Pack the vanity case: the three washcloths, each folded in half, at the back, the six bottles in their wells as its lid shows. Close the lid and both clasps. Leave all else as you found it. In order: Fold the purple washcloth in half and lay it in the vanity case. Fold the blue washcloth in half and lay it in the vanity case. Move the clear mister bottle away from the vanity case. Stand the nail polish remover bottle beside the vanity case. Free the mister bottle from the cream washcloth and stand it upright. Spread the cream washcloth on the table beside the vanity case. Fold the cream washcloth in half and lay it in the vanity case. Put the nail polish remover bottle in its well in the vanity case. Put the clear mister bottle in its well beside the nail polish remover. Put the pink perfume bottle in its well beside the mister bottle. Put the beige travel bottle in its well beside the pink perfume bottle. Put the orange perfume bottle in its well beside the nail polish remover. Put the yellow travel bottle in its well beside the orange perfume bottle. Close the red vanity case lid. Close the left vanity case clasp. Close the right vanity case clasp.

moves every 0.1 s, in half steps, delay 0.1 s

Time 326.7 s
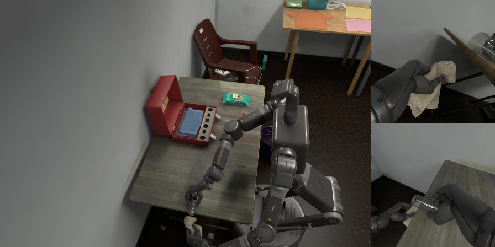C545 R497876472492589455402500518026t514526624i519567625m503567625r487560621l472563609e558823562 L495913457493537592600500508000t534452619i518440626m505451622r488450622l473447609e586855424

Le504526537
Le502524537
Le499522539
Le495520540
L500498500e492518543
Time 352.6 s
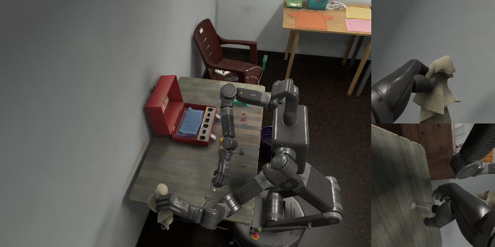C545 R532858500445583489520500402063t515507624i521586625m504586625r488586621l472589609e552781598 L463788422415551515545584470000t536444616i517438626m505453621r488450622l473448609e543838449

R530442513499504498500
R520442516496510495500e514456516
R509442520493520492500e515466524
R502444525490528489500e516476526
R498444526490530489500e516478528
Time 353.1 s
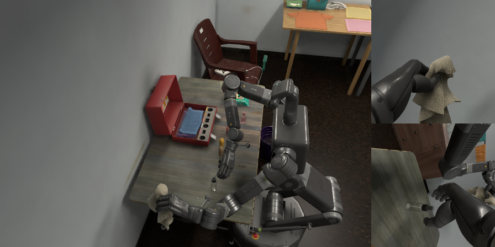C545 R537843505448585492509496401063t515507624i521586625m504586625r488586621l472589609e556771603 L463788422415551515545584470000t536444616i517438626m505453621r488450622l473448609e543838449

R494446525490528489500
R492450526490528489500
R491462529490530489500
R488470532490530489500
R486482532490528489500
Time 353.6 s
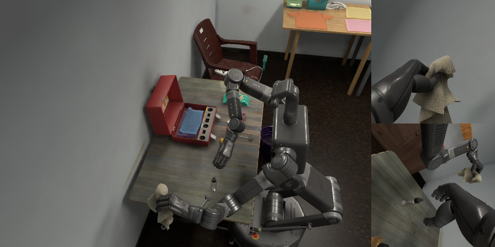C545 R535831513457590496478486403063t515507624i521586625m504586625r488586621l472589609e561767613 L463788422415551515545584470000t536444616i517438626m505453621r488450622l473448609e543838449

R482486534490528489500
R482488534492530488500
R482488534492530488500
R482490534490528489500e512502521
R482490534490528489500
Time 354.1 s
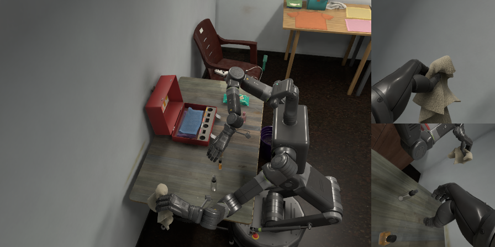C545 R530829520466594498454482413063t515507624i521586625m504586625r488586621l472589609e563769619 L463788422415551515545584470000t536444616i517438626m505453621r488450622l473448609e543838449

R482490534490530489500
R482488534490530491500
R482490534490528491500
R480490534490528489500
R480490534490528489500
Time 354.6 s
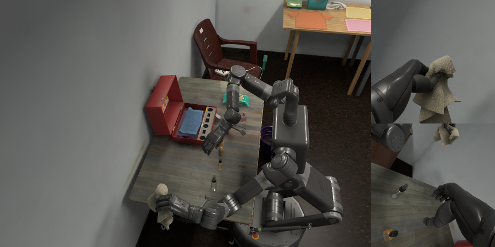C545 R525827530476597497429480432063t515507624i521586625m504586625r488586621l472589609e567770626 L463788422415551515545584470000t536444616i517438626m505453621r488450622l473448609e543838449

R481490536490530489500
R481494536490528489500e510500509
R477498538490530489500
R475500536490530489500
R473504539492528488500
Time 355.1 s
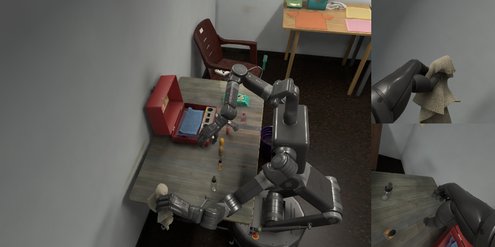C545 R518826539485599493412484456063t515507624i521586625m504586625r488586621l472589609e569772630 L463788422415551515545584470000t536444616i517438626m505453621r488450622l473448609e543838449

R471506540492528488500
R471508540490528489500
R471506540490528491500
R471504540490530491500
R473506539490530489500e504500505
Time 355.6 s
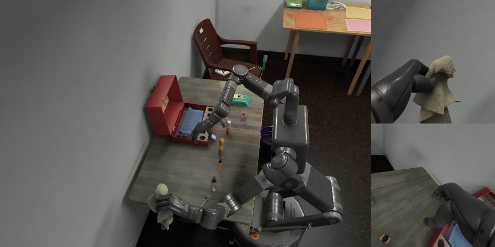C545 R510828549493599487402491482063t515507624i521586625m504586625r488586621l472589609e571775633 L463788422415551515545584470000t536444616i517438626m505453621r488450622l473448609e543838449

R471506540490528489500e504502505
R474504534492524490500
R480502528493520492500
R486504522494516494500
R491502516497512497500
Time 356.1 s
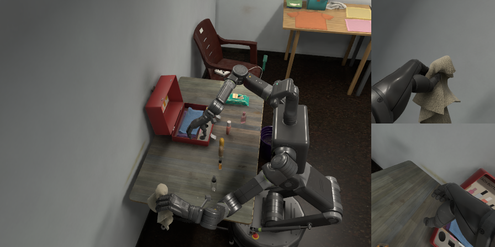C545 R504830557499598480400499503063t515507624i521586625m504586625r488586621l472589609e572776634 L463788422415551515545584470000t536444616i517438626m505453621r488450622l473448609e543838449

R497500510
R501498504500502500500
hold
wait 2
L502488506501500502500
L502472512501502504500e497494492
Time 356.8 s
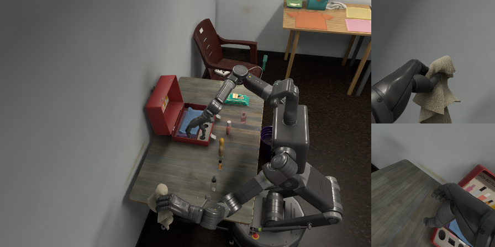C545 R503830558499598479400500506063t515507624i521586625m504586625r488586621l472589609e572776634 L463787422415550515545584470000t536444616i517438626m505453621r488450622l473448609e543838449

L501456521502504506500e497490484
L502442529501504508500e497484480
L501428540501506510500e496480476
L505414551502508512500e498478469
L509410563503512514500e501476461
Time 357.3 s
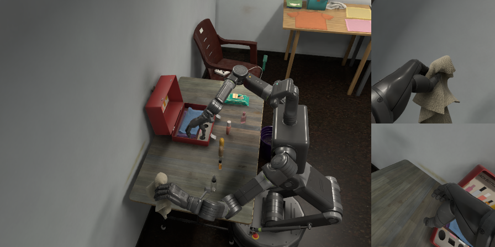C545 R503830558499598479400500506063t515507624i521586625m504586625r488586621l472589609e572776634 L463774429413546520538587469000t536444616i517438626m505453621r488450622l473448609e542835445

L515406573503514516500e506474456
L518410583504516518500e511476452
L523418591505518520500e517476445
L526428595507520521500e525472436
L527440590509520520500e531468432
